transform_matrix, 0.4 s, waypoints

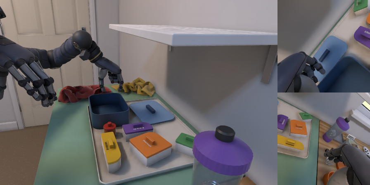R 372 8 255, 0 0 -100, 100 0 0, 96, tips 15 -12 123, 21 106 124, 4 106 125, -13 107 122, -28 104 102. L 486 376 143, -3 12 -99, -98 -19 0, 34, tips 15 -12 125, 16 -78 126, 6 -44 74, -10 -40 66, -21 -39 59. Camera 634 -342 412, -4 93 -36, 100 6 3
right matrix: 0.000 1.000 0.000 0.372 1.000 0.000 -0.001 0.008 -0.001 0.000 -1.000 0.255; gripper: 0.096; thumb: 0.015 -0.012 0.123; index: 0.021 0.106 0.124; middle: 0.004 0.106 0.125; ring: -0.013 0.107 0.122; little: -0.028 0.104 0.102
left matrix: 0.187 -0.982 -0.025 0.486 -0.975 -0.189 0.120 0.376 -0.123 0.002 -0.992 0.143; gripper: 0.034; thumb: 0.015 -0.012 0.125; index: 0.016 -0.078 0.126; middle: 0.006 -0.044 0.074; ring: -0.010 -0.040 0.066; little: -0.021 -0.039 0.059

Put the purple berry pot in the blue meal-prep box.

right matrix: 0.000 1.000 -0.001 0.373 1.000 0.000 0.001 0.007 0.001 -0.001 -1.000 0.255
left matrix: 0.279 -0.958 -0.062 0.556 -0.938 -0.285 0.196 0.300 -0.205 0.003 -0.979 0.092; gripper: 0.038; thumb: 0.015 -0.010 0.125; index: 0.015 -0.083 0.126; middle: 0.006 -0.044 0.075; little: -0.021 -0.039 0.060
